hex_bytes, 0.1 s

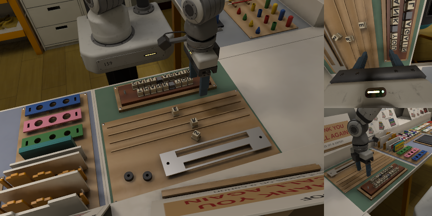R 69 481 506, 1 100 0, -26 0 97, 64. Camera 1349, -5 75 66, 100 6 0

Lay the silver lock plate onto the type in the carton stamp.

8156AE8087F980C800546
